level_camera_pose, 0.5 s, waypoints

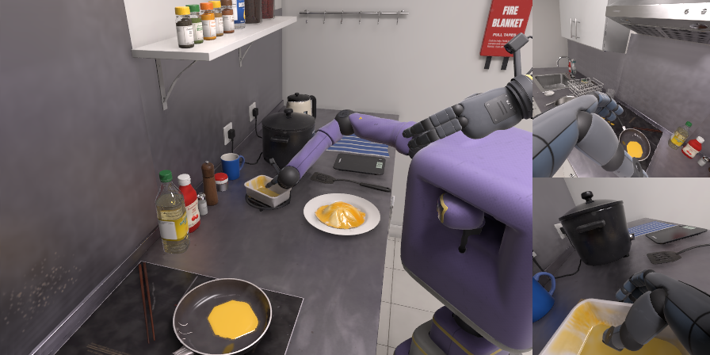R 13 740 1330, -63 63 45, 67 17 72, 45, tips 16 10 106, 26 70 107, 7 70 107. L 266 231 592, -48 62 63, 78 -4 63, 83, tips 17 11 104, 26 -92 107, 7 -92 107. Camera 784, -1 47 88, 100 2 0
R503685582437563545567517572045t500500500i500500500m500500500 L567558398452562563578496563083t500500500i500500500m500500500

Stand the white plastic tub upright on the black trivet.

R503683582437563545567517572045 L566558398
